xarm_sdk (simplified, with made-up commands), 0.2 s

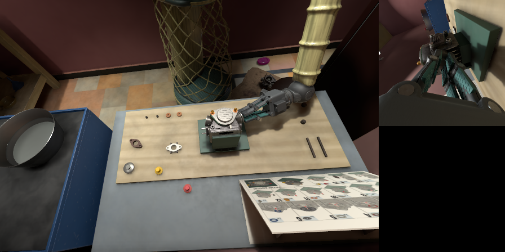R 664 -491 103, -43 -90 -1, 53 -24 -81, 12. Camera 785 -843 670, -39 29 -87, 74 67 -10
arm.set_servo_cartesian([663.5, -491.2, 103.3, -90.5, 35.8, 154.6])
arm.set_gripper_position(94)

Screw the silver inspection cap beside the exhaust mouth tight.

arm.set_servo_cartesian([663.7, -491.3, 104.0, -90.3, 36.3, 154.7])
arm.set_gripper_position(61)
